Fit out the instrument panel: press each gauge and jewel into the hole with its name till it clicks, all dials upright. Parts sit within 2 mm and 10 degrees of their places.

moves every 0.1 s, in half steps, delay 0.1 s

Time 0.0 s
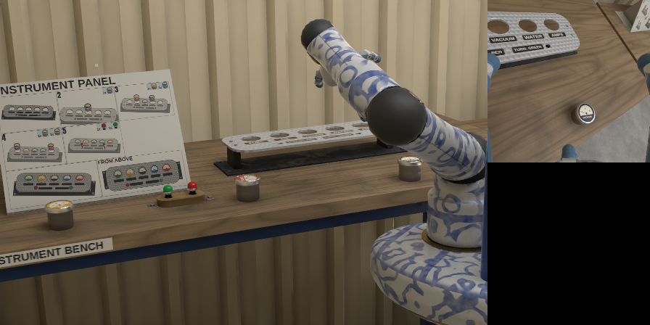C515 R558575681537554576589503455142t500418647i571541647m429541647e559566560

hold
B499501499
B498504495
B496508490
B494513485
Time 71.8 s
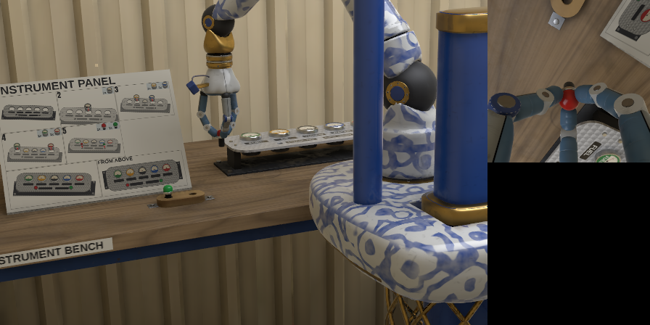C515 R486599685499600499467501594014t500485645i514508646m487507645e542493644

R571504586
R571510588t500513493
R570514585
R563516575
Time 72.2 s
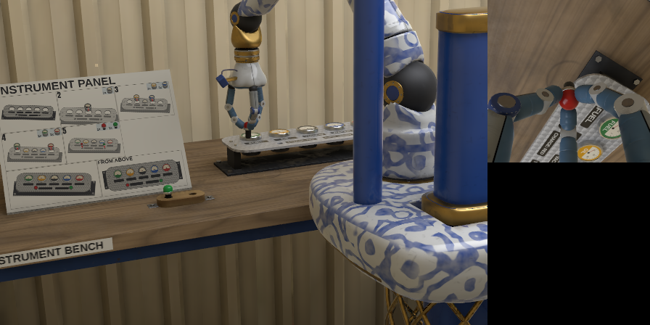C515 R499600701499600499467500594015t500484646i514508646m487507646e545493650

R553516562
R536514545
R522512525
R509506511
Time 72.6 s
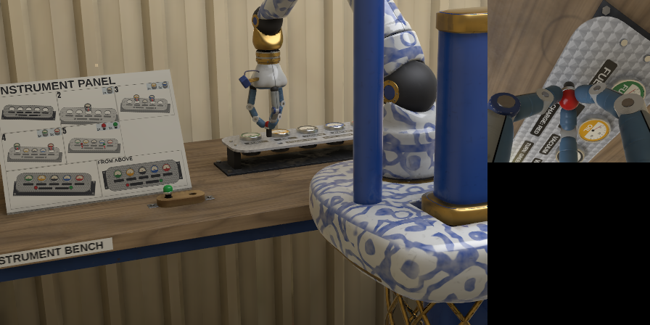C515 R511604716499600499467501594015t500484646i514508646m487507646e547497658

hold
hold
hold
R513502500501500497500
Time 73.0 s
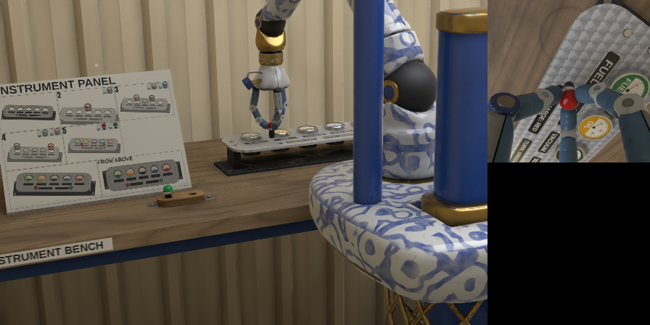C515 R512604716499600500467500594015t500484646i514508646m487507646e547497658

R526508504
R524510504499500498500
R514510502
R507512501499500498500
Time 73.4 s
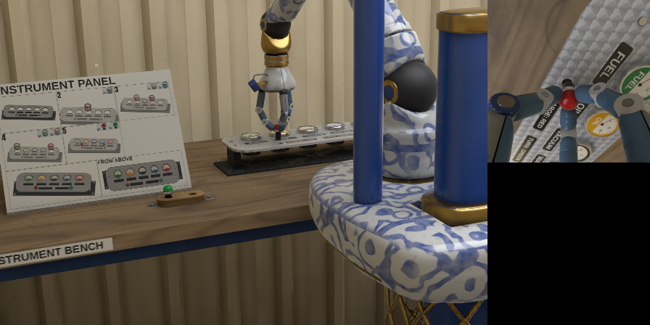C515 R516606717501600499467501594015t500484646i514508646m487507646e548497659

R503512501
R500512500e490504502
R500514500e490504502
R500518500t500514493i483488490m516492491e494506505
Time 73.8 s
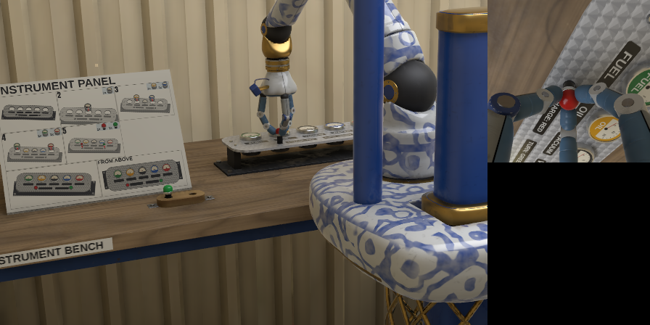C515 R517609717502600499467501594015t500484646i514508646m487507646e547498660

R500520500e494508507
R500516500
R500512500
hold
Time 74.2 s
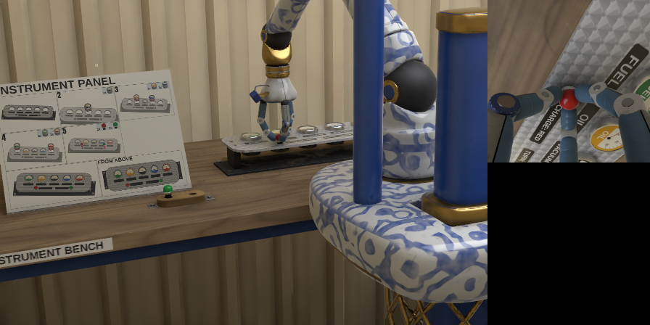C515 R517612717502600499467501594015t500484646i514508646m487508646e546499661

R500502500
hold
hold
R500506500
R500512500
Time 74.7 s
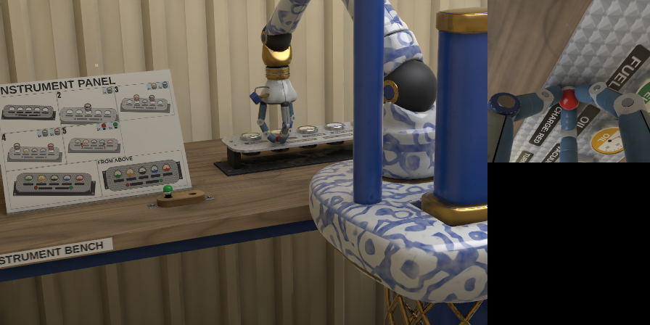C515 R517613717501600499467501594015t500484646i514507646m487508646e545499661

R500518500t500515492i481488488m517490490
R500522500t500517491i478487486m519489489
R500522500t500518490i476487483m523487484
R500520500t500519489i475487483m524486483
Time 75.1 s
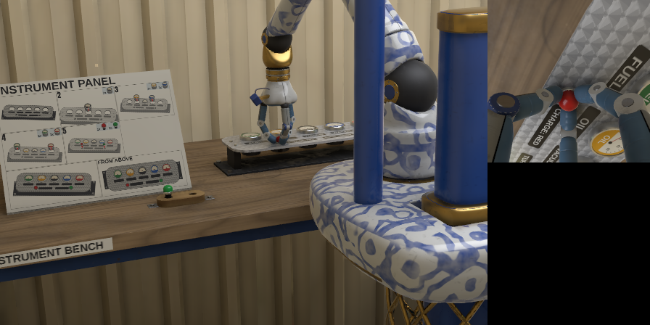C515 R517614717501600500467501594014t500484645i514507645m487507645e545500662

R500510500t500519490
R500500500
R500496500
R500494500
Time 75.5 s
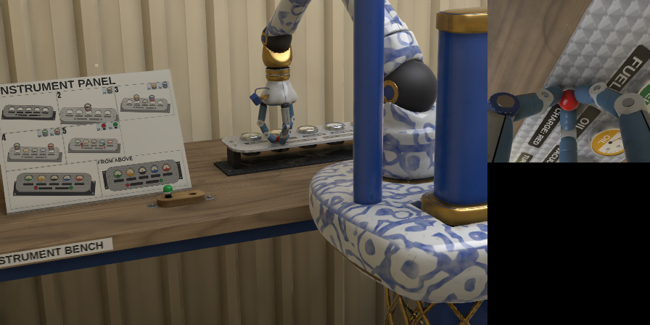C515 R517614717501600499467501594014t500484645i514507645m487507645e545500662

R500492500t500514493i481490489m517490489
Rt500515492i480489487m519489488
Rt500517491i477487485m522488486
Rt500520489i475486482m524487483
Rt500515492i480489488m519490488
R500496500t500505498i493496497m507496497
R500498500t500499500i501500500m499500500
Rt500499500i501501500m499501500
R499498498t500498499i501501499m498501499
R501482497t500498499i501501499m498501499
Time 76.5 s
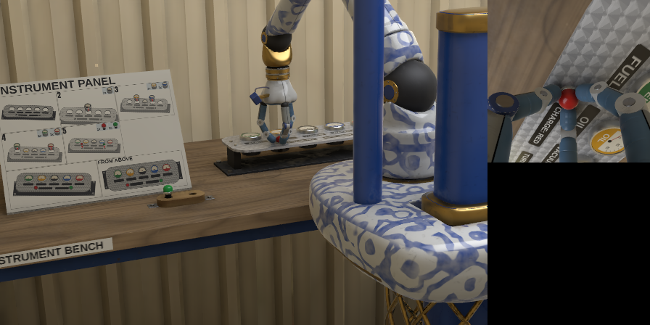C515 R517613717501600499467501594019t500482646i516508646m485508646e545500661

R497466495t500494500i505503500m494503500
R476456476500498500500t500491501i509505501m491506501
R451458452500494500500t500492501i508505501
R435472435500492500500
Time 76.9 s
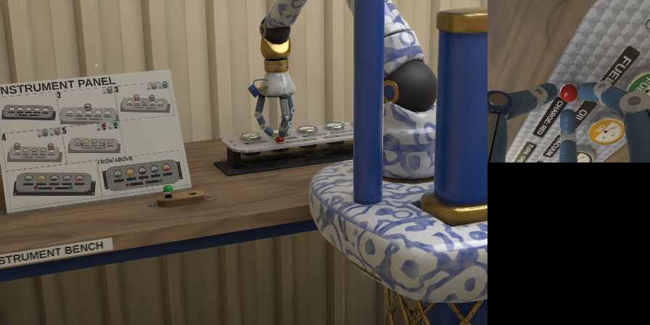C515 R515607715501600500466501594029t500477646i520511646m481511646e546497658

R428488430500492500500t500497500m497502500
R425500427498492501500i501501500
R424504425498492501500t500499500
R424508425500490500500
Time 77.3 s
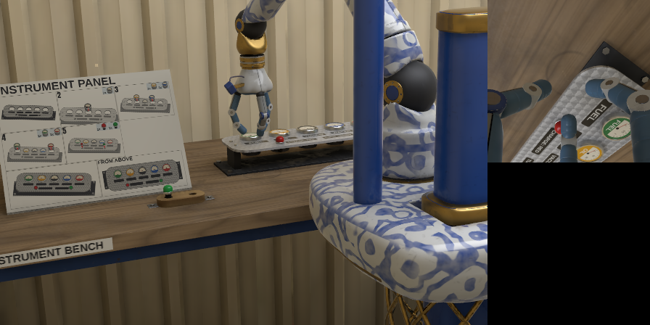C515 R497604698501600500460501592042t500471646i525514647m475514646e541495649

R424510425500490500500
R424512425499492503500
R425514427499492503500
R426514426500490500500
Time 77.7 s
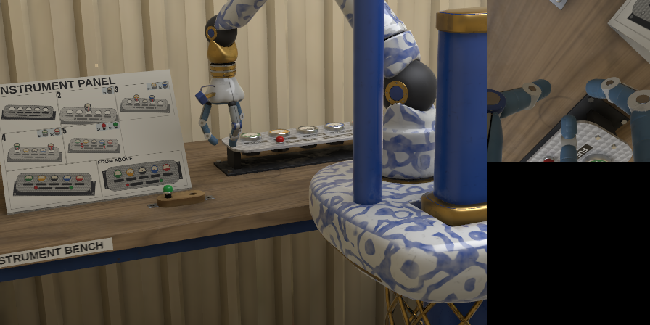C515 R483606684501600500455501589042t500471646i525514647m475515646e536496645

R425516427500490500500
R425518427499492503500
R427520428499492503500
R437520434501492502500
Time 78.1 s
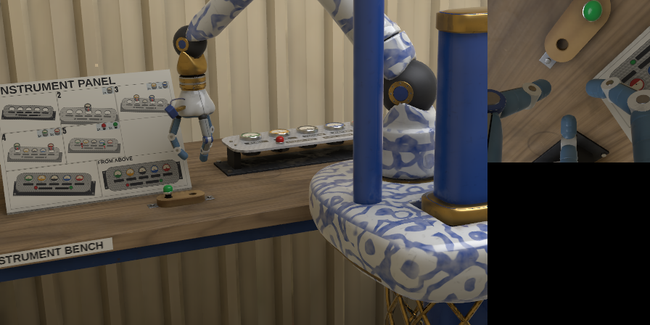C515 R466609668501600500449501586042t500471646i525514647m475515646e527500641

R446520445501492502500
R463516462
R479510479498498501500
R491504491
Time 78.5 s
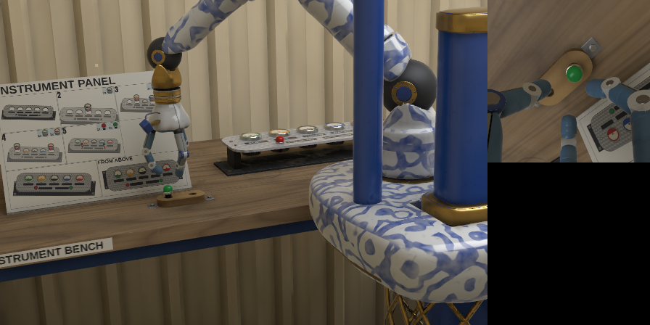C515 R454614656501600501444500583042t500471646i525514647m475515646e518506637

hold
hold
R500500500
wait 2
R498512501
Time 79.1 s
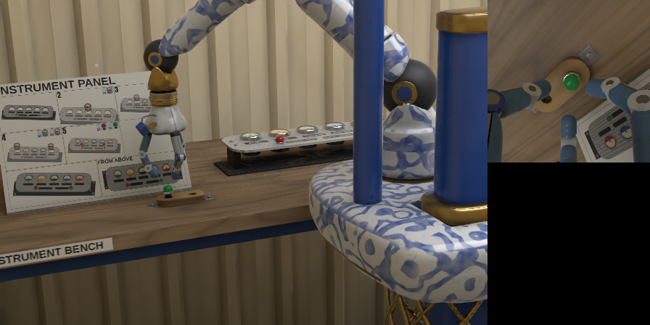C515 R453614655501600500444500583042t500471646i525514647m475515646e518507637

R494526501501500502500
R494534501
R498534501t500502500i497499500m502499500
R500524500t500508500i492496500m507496500
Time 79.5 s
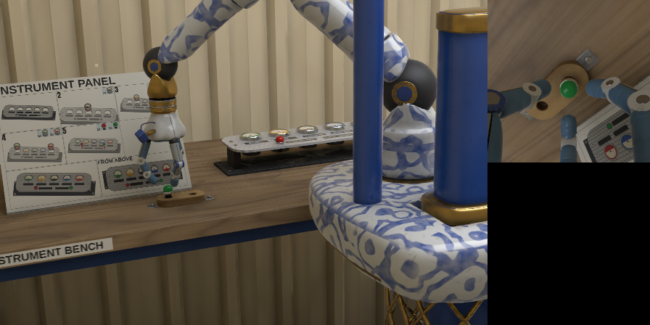C515 R452620655500600500444500583042t500471646i525514647m475515646e515510638

R500514500t500511500i489494500m510494500
R500506500t500511500i489494500m510494500
Rt500511500i493496500m510494500
Rt500505498i493496496m507496497
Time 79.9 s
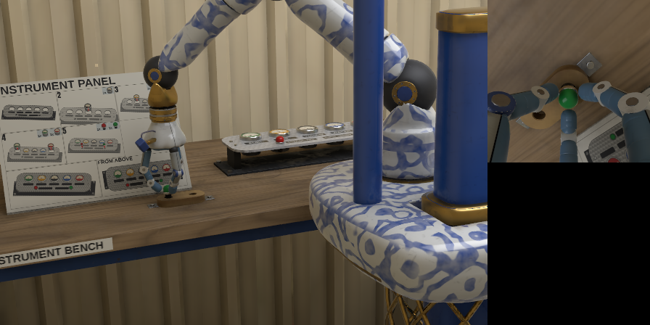C515 R452623655500600500444500583020t500482647i515509647m484509647e514511638

Rt500512494i484490490m515491491
Rt500518488i475485481m524486482
Rt500520489m524486483
Rt500519489
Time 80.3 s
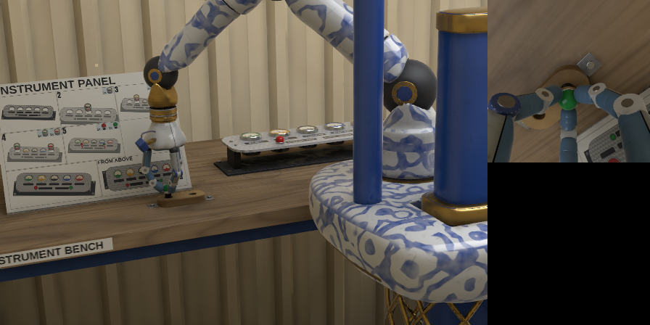C515 R452623655500600500444500583015t500485646i513507645m486508646e514511638

Ri476487484
R502498499
R502484499
R503464501
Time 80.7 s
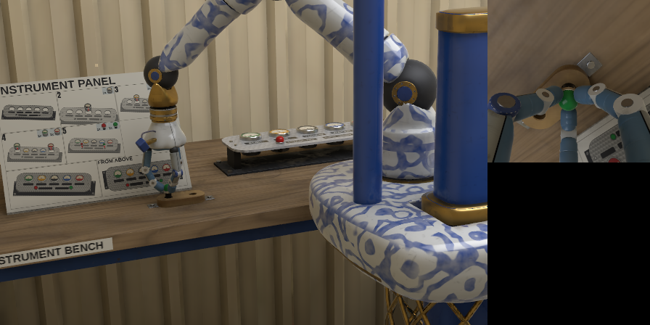C515 R452623655500600500444500583014t500485645i513507645m486508646e514511638

R513440509
R529424520
R554428537
R574444550
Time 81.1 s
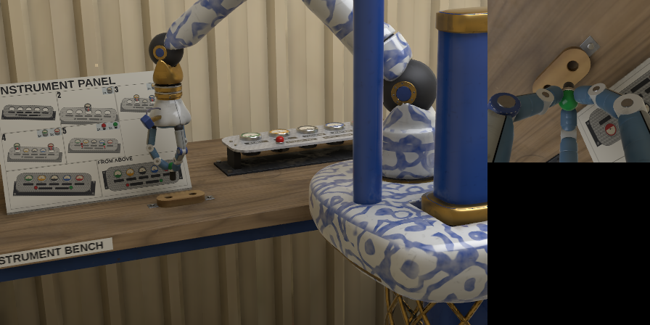C515 R458607660499600500444499583014t500485645i513507645m486508646e524501638

R583460556
R589470560
R590478562
R590484562
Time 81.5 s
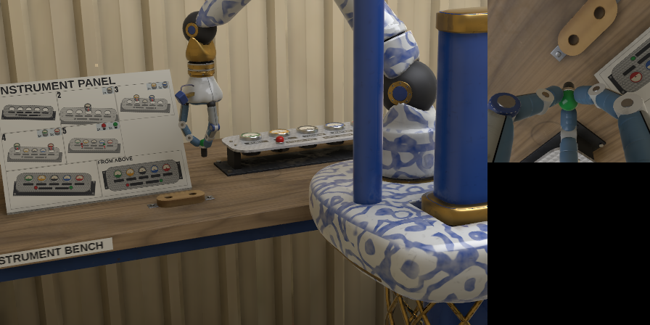C515 R475601670499600500444499583014t500485645i513507645m486508646e535495639

R591488564
R593490563
R592492561
R590494562
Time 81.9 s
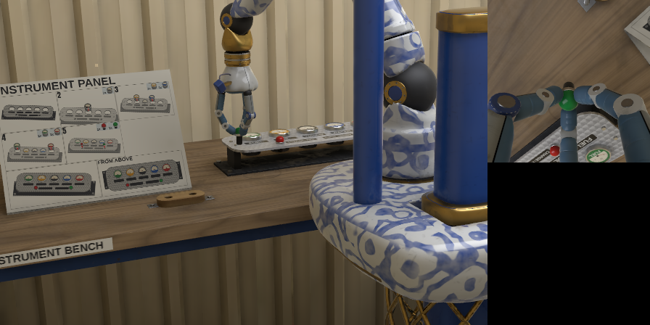C515 R497598685499600500444500583014t500485645i513507645m486508646e548489642

R590496562501500497500
R593498563
R592500561
R590502562
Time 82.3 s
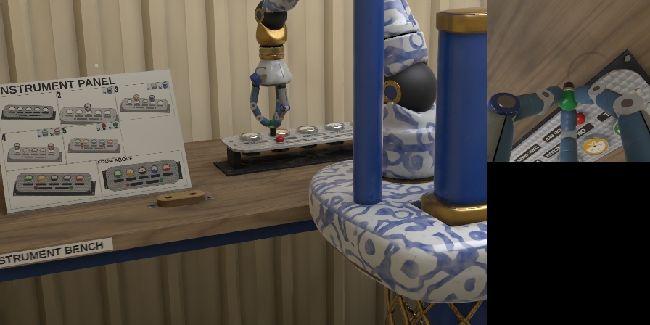C515 R515598697499600500444500583014t500485645i513507645m486508646e554488643

R590502562
R592504561
R592504561
R590506562
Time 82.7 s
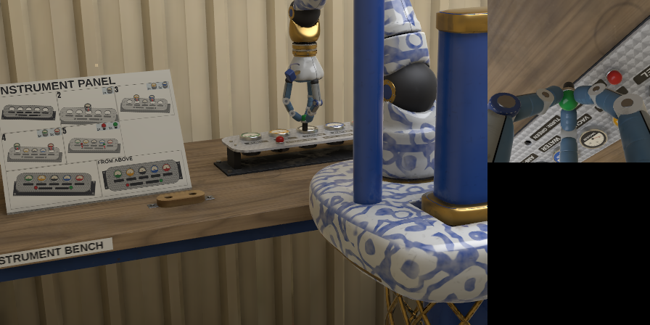C515 R534598710499600500444500583014t500485645i513507645m486508646e559488648

R590506562
R590508562
R592508561e514518540
R589510560
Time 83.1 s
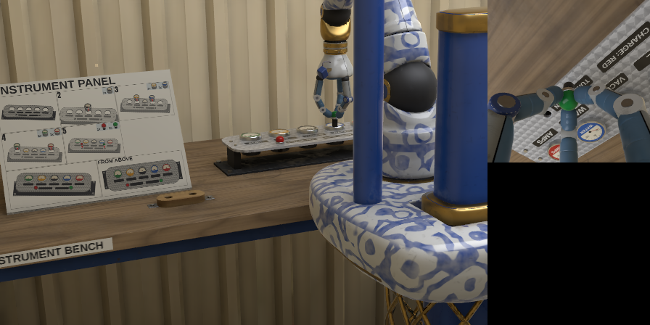C515 R554600724499600499444500583014t500485645i513507645m486508646e564491656

R580510554
R569510545i477488485m524486483
R547510531
R525508517
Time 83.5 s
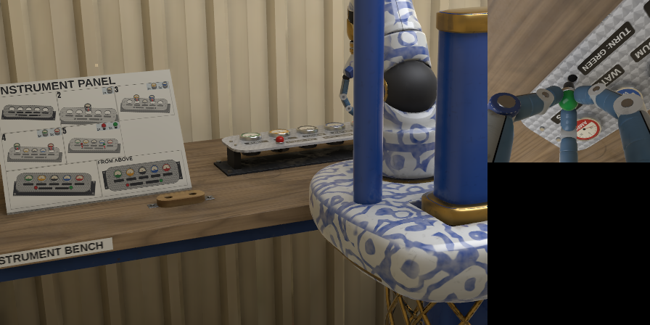C515 R572603735499600499444500583014t500485645i513508645m486508646e568497667

R511504506
R503500503502500499500
hold
hold
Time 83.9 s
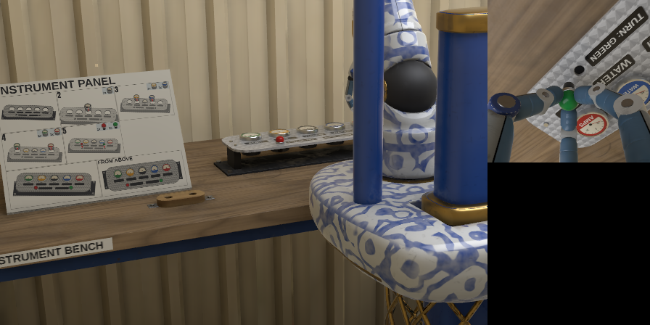C515 R573603736499600500444500583014t500485645i513508645m486508646e569497667

R486504493501500497500
R473510490502500495500
R472512493502500495500
R482512495
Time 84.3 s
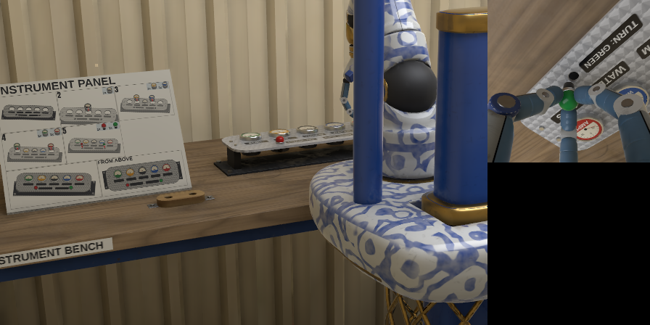C515 R569605735502600501444500583014t500485645i513508645m486508646e567497667

R492512497
R497512499
R499514498
R500516500
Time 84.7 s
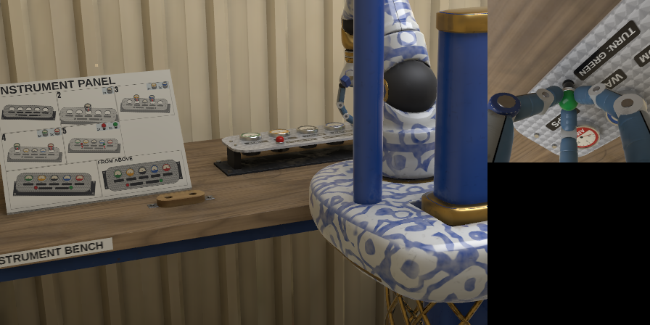C515 R568608735503600501444501583014t500485645i513508645m486508646e565498668

R500516500
R500518500
R500518500
R500514500
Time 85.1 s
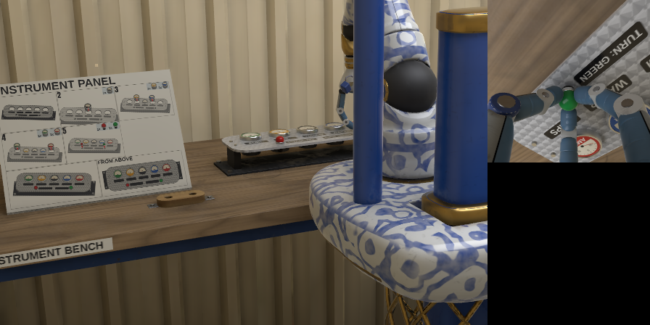C515 R568612735503600501444501583014t500485645i513508645m486508646e565499670

hold
hold
hold
R500506500
R500514500
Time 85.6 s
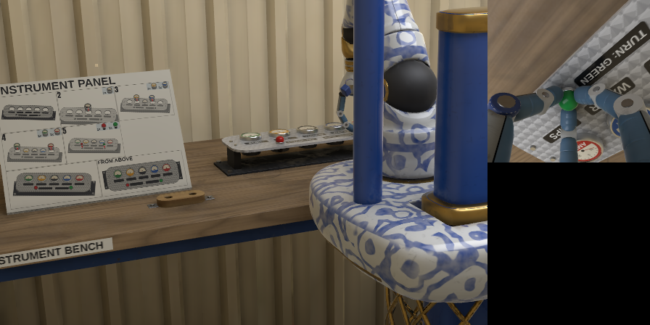C515 R568613735503600501444500583014t500485645i513508645m486508646e565500670

R499516498
R499520498
R500520500
Ri477486484m524486484
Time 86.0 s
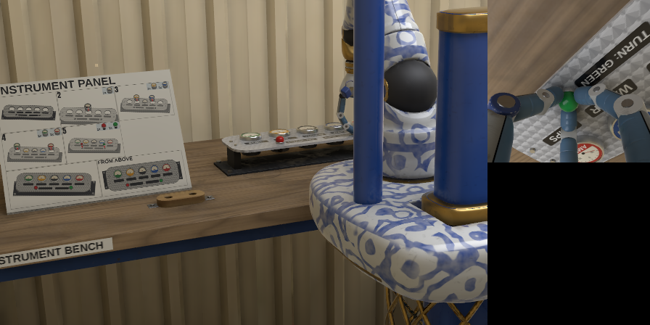C515 R568614735503600502444500583014t500485645i512508645m486508645e565500671

R497508499
R499498498
R499494498
R499492498
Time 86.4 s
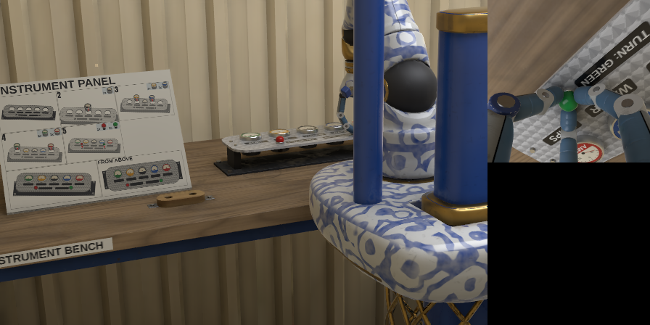C515 R568614735503600501444500583014t500485645i512508645m486508645e565500670

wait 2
Rt500509496i487492493m513493493
R499496498t500500499i499500500m501500500
Rt500499500i501500500m499500500
R499494498t500501500i500500499m501500500
R500480500t500500499i500500499m501500499
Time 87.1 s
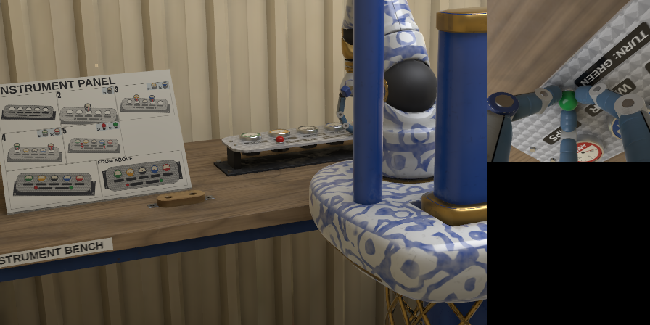C515 R568613735503600501444500583019t500483645i514509646m483509647e565500670

R500460500t500499500i501500500m501500499
R500432500504500500500t500492500i507504500m494503499
R499410498512500501500t500486501i513507501m488506500
R500400496528500503500t500481501i517510501m484509501
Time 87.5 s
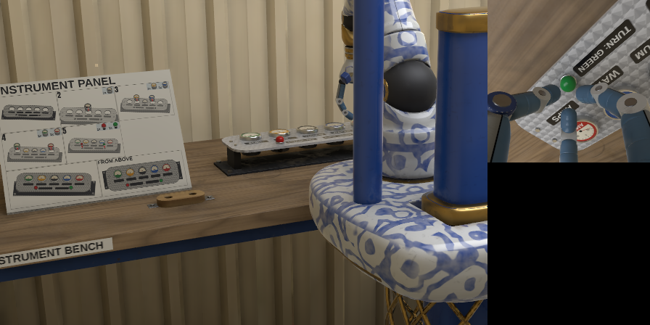C515 R568599735502600506444497583029t500477646i518511645m480511646e567494662

R502404495544498504500t500480501i519510501m483510501
R501426493553498504500
R499454494556500507500
R500478496553500506500i503502500
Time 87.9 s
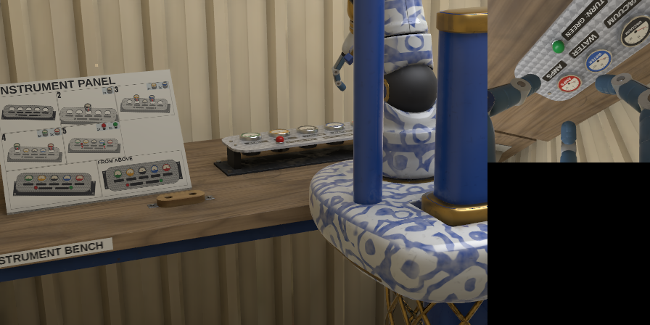C515 R568583735498591542444464575067t500458647i536520646m464521647e572484639

R500492496546500505500
R499500498532498503500
R500506500519500502500
R500506500509500500500
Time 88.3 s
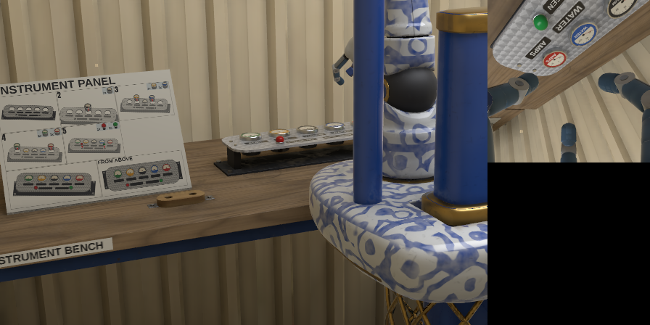C515 R568582735496577563445445563069t500457647i537521646m463521647e574482632

hold
hold
hold
hold
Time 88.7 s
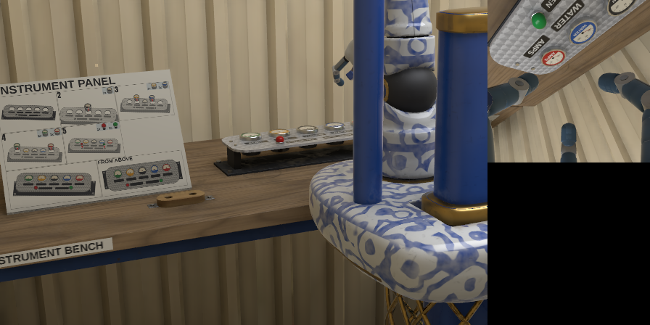C515 R568582735496576564445445562069t500457647i537521646m463521647e574482632

hold
hold
hold
hold
